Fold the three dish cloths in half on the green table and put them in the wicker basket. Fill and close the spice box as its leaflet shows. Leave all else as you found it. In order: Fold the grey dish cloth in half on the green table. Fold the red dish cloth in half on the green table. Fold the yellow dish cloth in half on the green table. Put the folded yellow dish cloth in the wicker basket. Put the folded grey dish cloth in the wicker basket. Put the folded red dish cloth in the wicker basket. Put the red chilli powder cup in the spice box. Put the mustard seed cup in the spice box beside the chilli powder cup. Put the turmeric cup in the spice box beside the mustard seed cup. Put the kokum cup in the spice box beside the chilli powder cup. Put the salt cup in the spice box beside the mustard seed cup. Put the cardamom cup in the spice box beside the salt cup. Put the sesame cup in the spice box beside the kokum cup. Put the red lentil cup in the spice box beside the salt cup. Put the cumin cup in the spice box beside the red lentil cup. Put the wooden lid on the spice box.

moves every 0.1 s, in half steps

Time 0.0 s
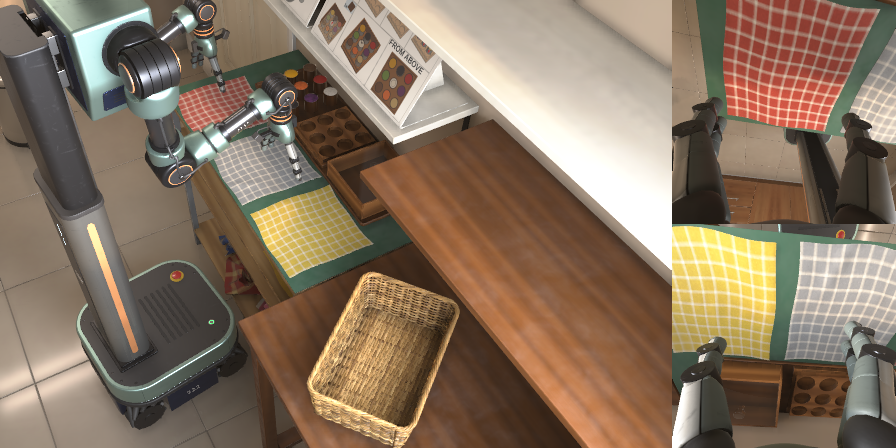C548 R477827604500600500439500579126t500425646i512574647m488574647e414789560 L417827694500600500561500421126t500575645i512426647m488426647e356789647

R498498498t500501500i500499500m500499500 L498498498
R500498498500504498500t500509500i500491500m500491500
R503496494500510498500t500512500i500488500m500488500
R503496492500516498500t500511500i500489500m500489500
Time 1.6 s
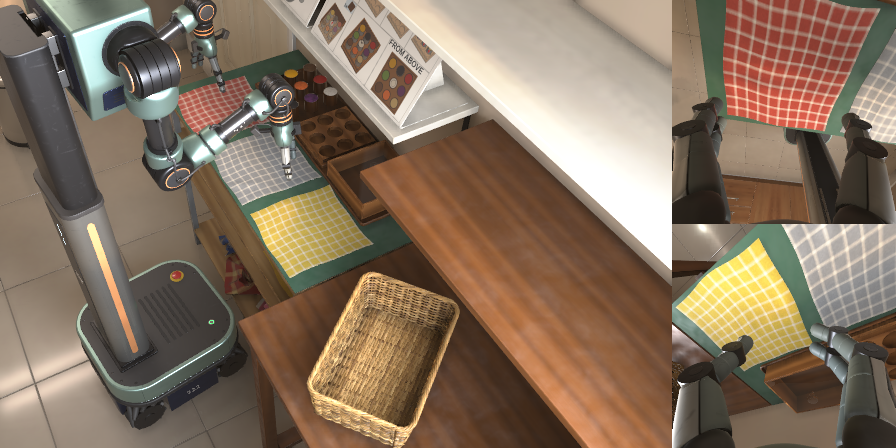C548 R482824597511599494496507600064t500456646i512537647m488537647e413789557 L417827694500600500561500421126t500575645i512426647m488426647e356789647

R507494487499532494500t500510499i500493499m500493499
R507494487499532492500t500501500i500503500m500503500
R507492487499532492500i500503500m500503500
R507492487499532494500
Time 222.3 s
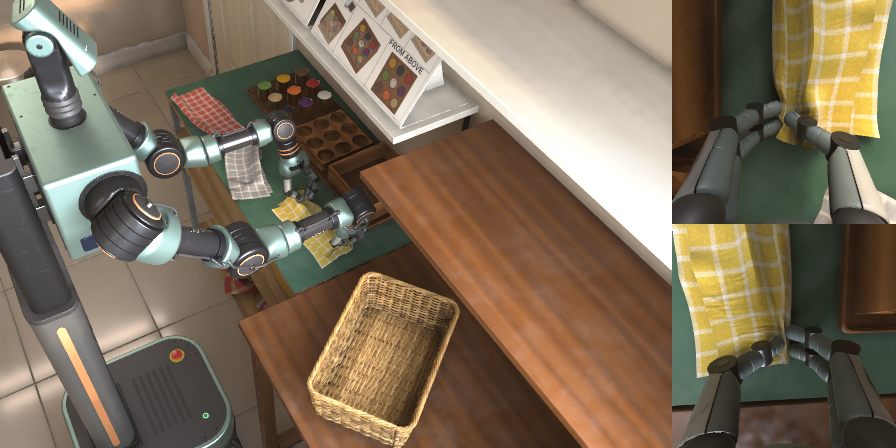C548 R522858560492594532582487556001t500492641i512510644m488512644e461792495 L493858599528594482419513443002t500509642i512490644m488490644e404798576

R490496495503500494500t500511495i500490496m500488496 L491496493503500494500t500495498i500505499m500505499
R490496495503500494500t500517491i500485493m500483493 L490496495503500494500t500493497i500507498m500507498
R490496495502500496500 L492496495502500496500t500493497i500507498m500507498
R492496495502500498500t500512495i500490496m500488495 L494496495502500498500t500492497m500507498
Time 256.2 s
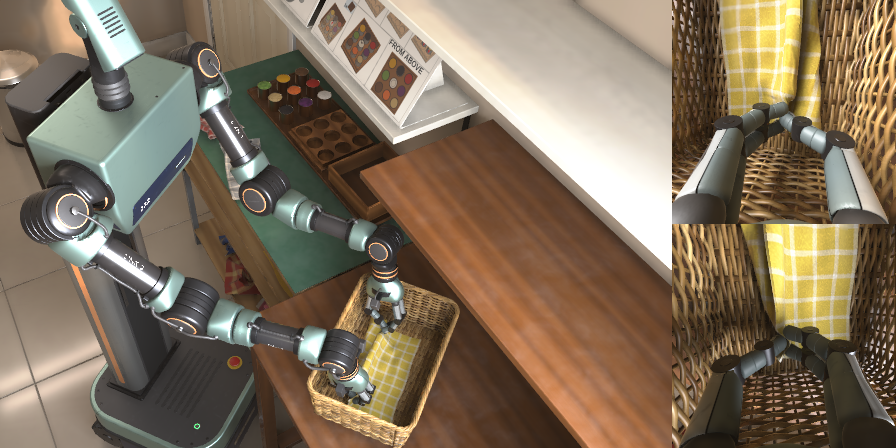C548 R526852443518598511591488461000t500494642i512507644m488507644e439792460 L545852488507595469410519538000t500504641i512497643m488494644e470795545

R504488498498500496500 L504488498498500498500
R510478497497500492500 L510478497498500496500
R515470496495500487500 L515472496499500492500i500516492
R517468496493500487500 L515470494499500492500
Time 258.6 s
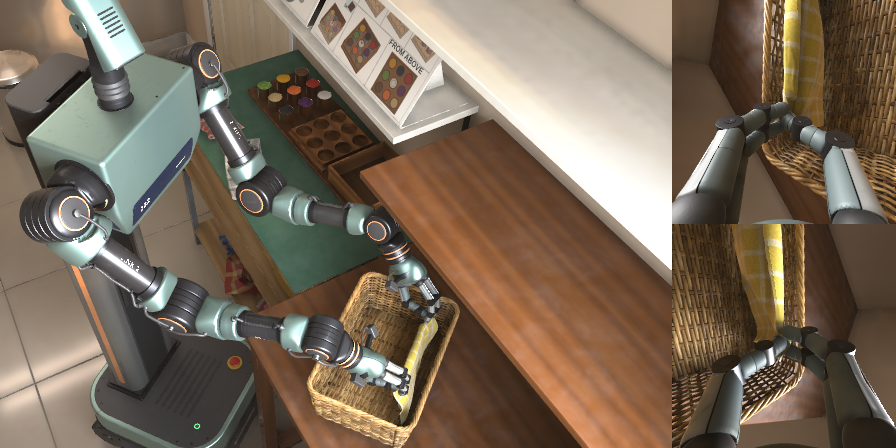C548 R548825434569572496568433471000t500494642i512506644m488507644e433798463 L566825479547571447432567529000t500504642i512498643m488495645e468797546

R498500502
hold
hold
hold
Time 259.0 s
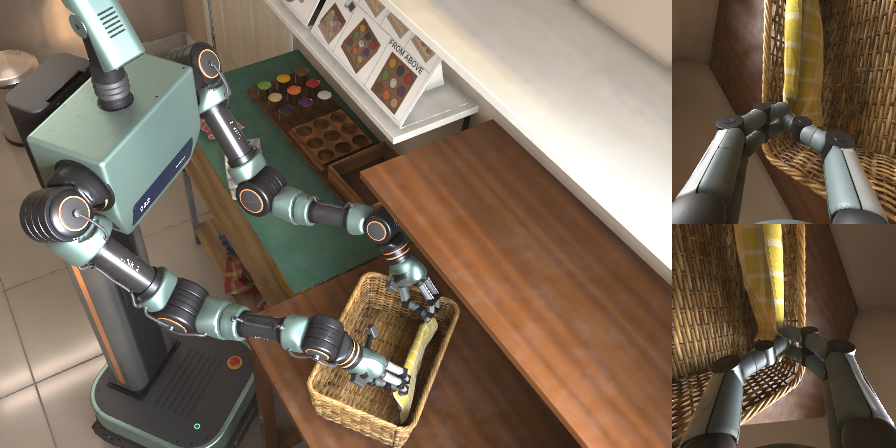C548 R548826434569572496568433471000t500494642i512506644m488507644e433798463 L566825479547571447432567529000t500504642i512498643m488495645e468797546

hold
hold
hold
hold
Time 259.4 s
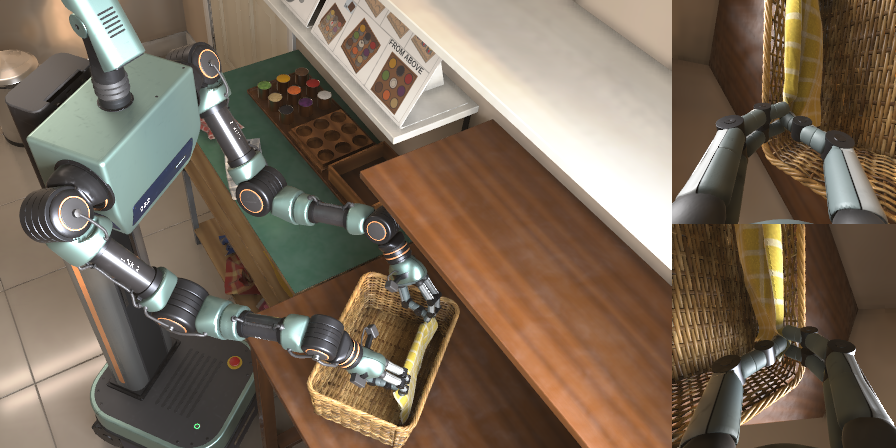C548 R548826434569572496568433471000t500494642i512506644m488507644e433798463 L566825479547571447432567529000t500504642i512498643m488495645e468797546

hold
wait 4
R500504502500500504500 L498504500502498502500
R502512500499502508500 L500512498506496505500
R502518500499504510500 L502518498509496507500
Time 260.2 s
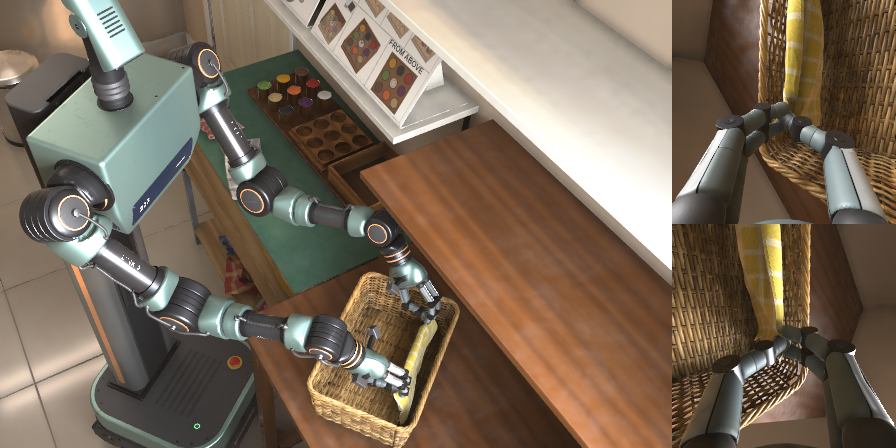C548 R548827434567574495570435471000t500494642i512506644m488507644e434797463 L567827479546573449430565529000t500504642i512498643m488495645e469796545

R500520500501504512500 L500520498511496509500
R498522502502504514500 L498522500511496511500
R496522502502502516500 L494524503511496511500
R487524507502502518500 L487524507511496513500
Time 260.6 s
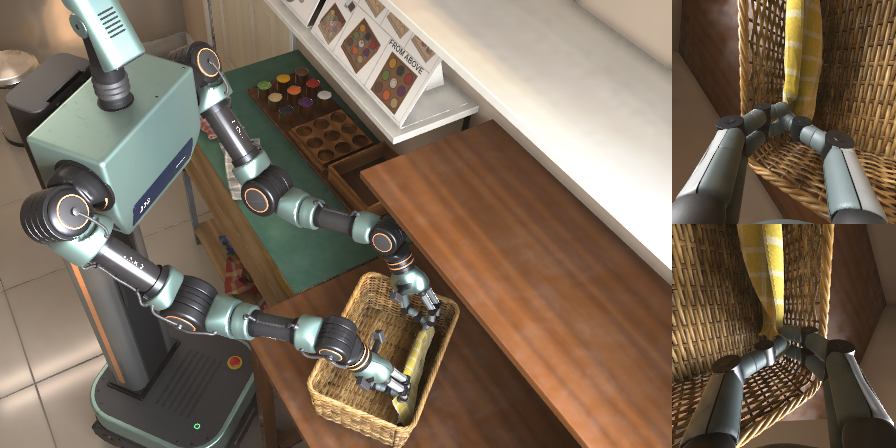C548 R548833434557582494577444468000t500494642i512506644m488507644e438794462 L566833479541581457424556532000t500504642i512498643m488495645e472793542

R481522508502502518500 L481524508510498515500
R475524511504502519500 L475524509510498517500
R472526513506502519500 L473524511510498517500
R472526513506502519500 L471526511512498517500
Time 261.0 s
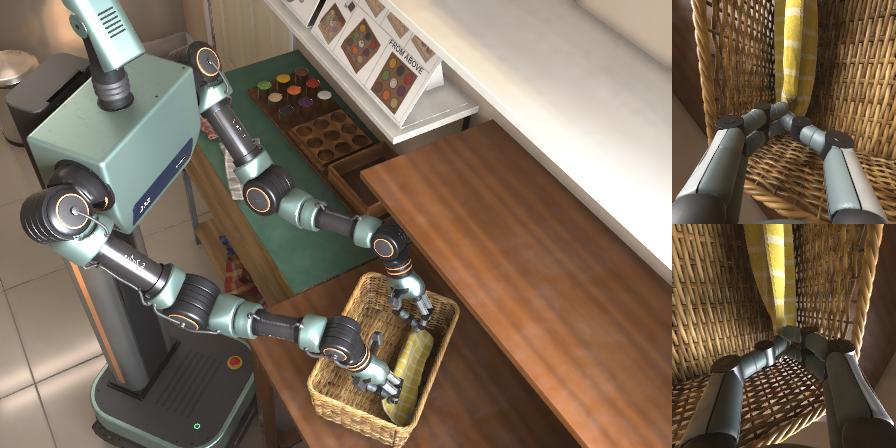C548 R542839437545589497583457465000t500494642i512506644m488507644e439792462 L561839481531588464417543535000t500504642i512497643m488495645e473791541

R473526511508500521500 L471526511512498519500i500517491
R473526511508500521500 L471526511512500519500
R471524511508500519500m500481490 L472524513510500517500m500520489
R470524513508500517500 L472524513510498517500
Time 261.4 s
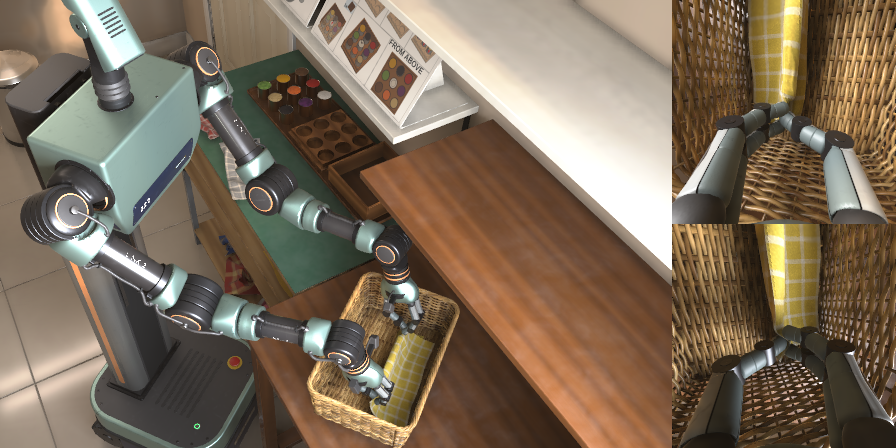C548 R536845439532595502588471463000t500494642i512506644m488507644e441791461 L555846484518594472412528537000t500504642i512497644m488495645e475790540

R471522511508500517500 L470522513510498517500
R471520511506500517500 L471520511508500515500
R473518511506500517500 L473518511509500513500
R472518513506500515500 L473516511507500513500
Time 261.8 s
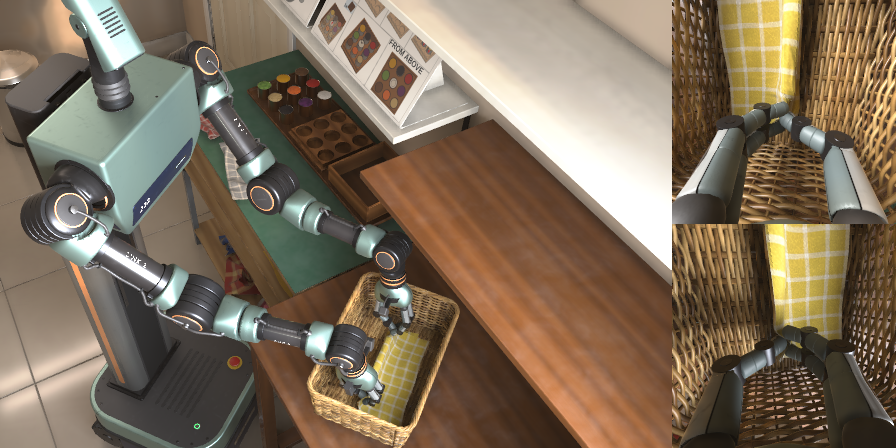C548 R530850442520598507591485462000t500494642i512506644m488507644e442790460 L549850486508597479409516538000t500504642i512497644m488495645e476788540

R475516511505500513500 L475514511507500513500
R475514509505500511500 L475514511507500513500
R479508508503500508500t500523486 L481510508505500509500
R485504504501500506500t500516491i500488494m500487494 L485506506t500485491i500511494m500513493
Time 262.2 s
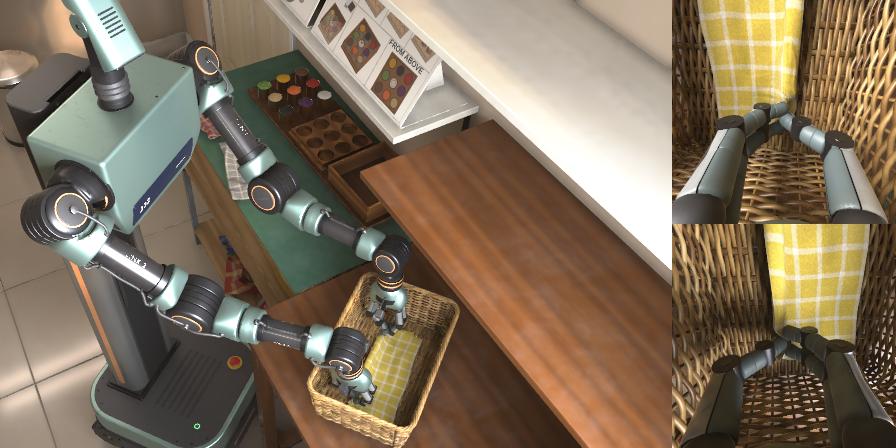C548 R526854444512599510592492461000t500495642i512506644m488507644e442790460 L545854488501599483408507539000t500504642i512497644m488495645e476788540

Rt500501499i500500499m500499499 Lt500499499i500499500m500501499
Rt500488503i500511502m500510502 L496496502t500514503i500486502m500488501
R496496502i500510502m500509502 L496494502t500512504i500489503m500492502
R496494502t500483503i500514502m500514502 Lt500520503i500483502m500484501
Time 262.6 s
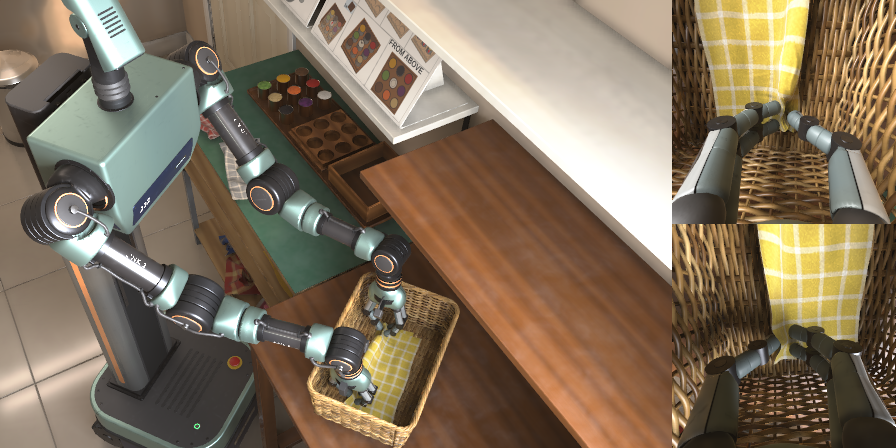C548 R525853444512599510592493461013t500485645i512515646m488515646e442790460 L544853488501599483408507539010t500514645i512487646m488487646e476789540

R498492502t500493501i500506501m500506501 L498494502t500507501i500494501m500494501
R500490500t500493500i500507500m500507500 L500488500t500508500i500492500m500492500
R502486500t500496500i500504500m500504500 L502484500t500503500
R502482498i500504500m500504500 L502482498t500504500i500495500m500496500
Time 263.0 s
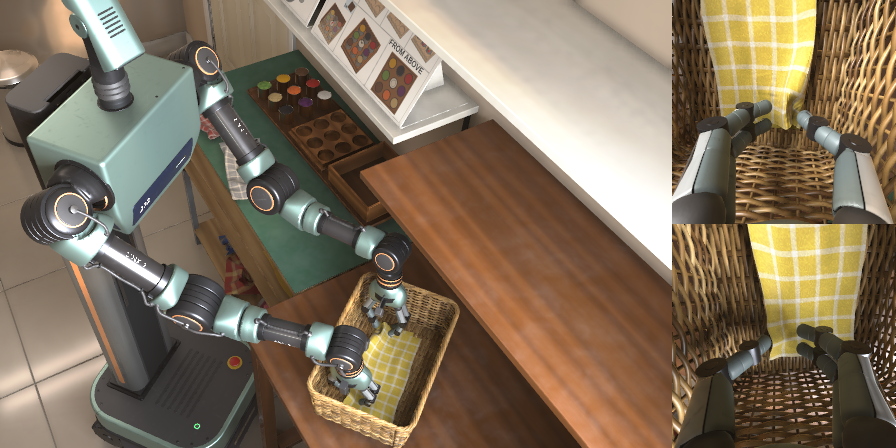C548 R526851444512599510592493461029t500476645i512522646m488522646e442790460 L545851488501599483408507539028t500524646i512478646m488478647e476788540

R504476498500500498500t500497500i500503500m500503500 L504476498498500500500t500503500i500496500m500496500
R506466497499500492500 L506466497492500495500
R508456497496500485500 L510458499487502491500
R508454497496500483500m500501500 L508454499483502488500
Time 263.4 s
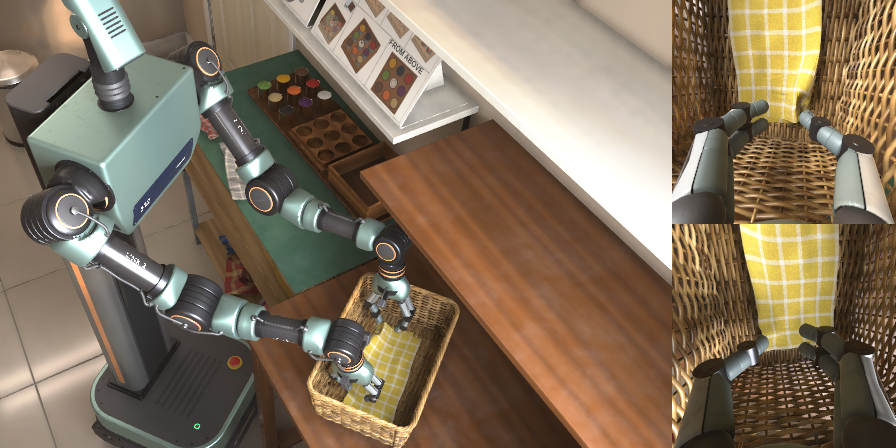C548 R528844443519598508591486462033t500474645i512525646m488524646e441791461 L547844487505597476409514539034t500526646i512475646m488475647e475790540

R508456497496498483500 L508456499483502488500
R504472498497500488500 L506472499489500491500
R500490500498500496500
hold
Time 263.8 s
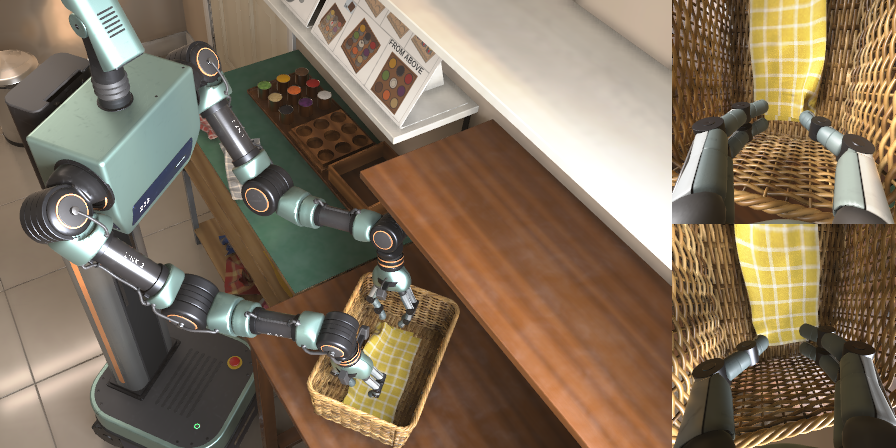C548 R529839442525597506590479462034t500474645i512525646m488525647e439793462 L548839487510595470410521538034t500526646i512475646m488475647e472792542

hold
R500492502501498494500 L500492502494502495500
R500486504502498486500 L500486504491504491500
R498482504502496480500 L497482508487504489500
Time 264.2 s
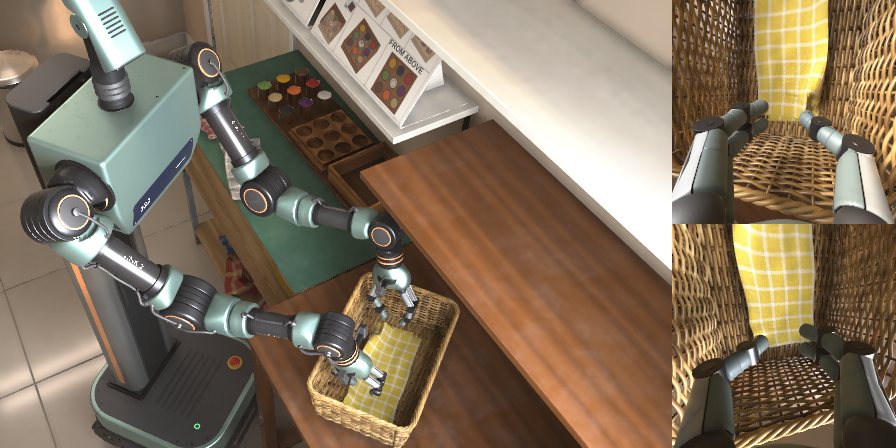C548 R530838442531595507589474463034t500474645i512525646m488525647e437794463 L549838487513593466411527538034t500526646i512475646m488475647e471794543

R498478504504496478500 L497478508485502486500
R498476504505496476500 L497476506482504484500
R496474504505494474500 L498474504482504484500
R494472503503494472500 L495474506480504484500
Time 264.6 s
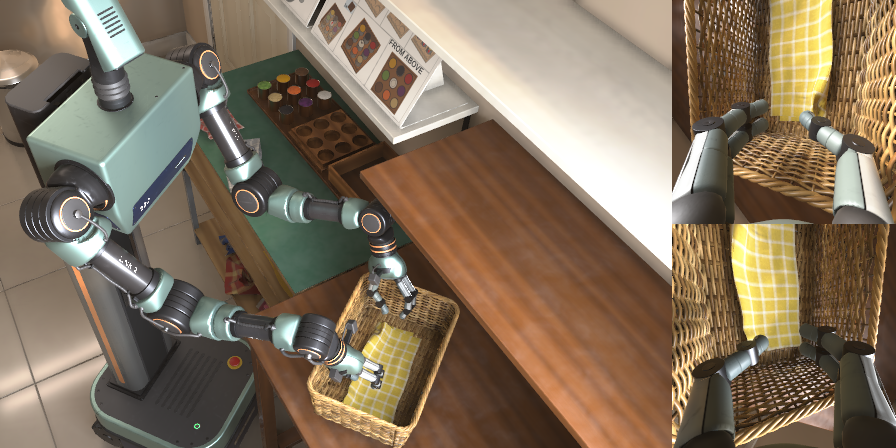C548 R530832443548587512584458466034t500474645i512525646m488525647e430799463 L549832488522585453416542536034t500526646i512475646m488475647e465799548

R494472503503494470500 L495472506480504482500
R491470505503492470500 L491468509480506480500
R487466507503492470500 L487464509478508479500
R477464508501492470500 L479464510478508479500
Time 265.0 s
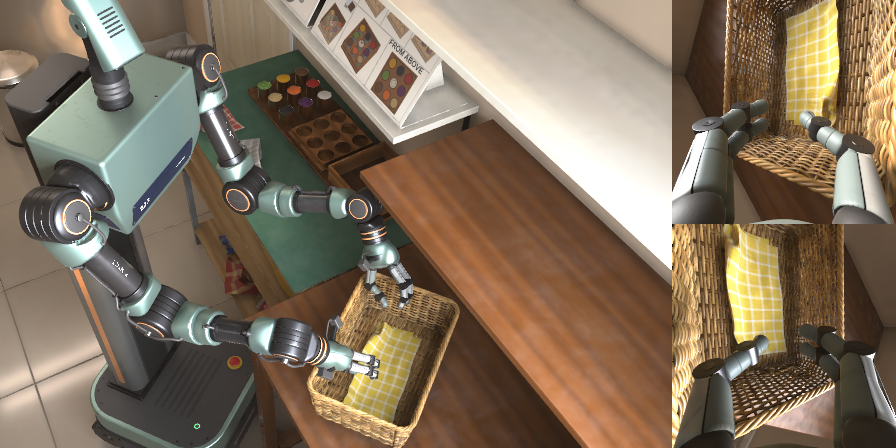C548 R528826444565574517575441469034t500474645i512525646m488525647e421805464 L547825489532573439425559532034t500526646i512475646m488475647e459805554

R471464511501492472500 L472466513480508480500
R464472514502494480500 L466472514485508488500
R462480516505494490500 L462480516490506499500
R460488516506496503500 L460488518495504508500
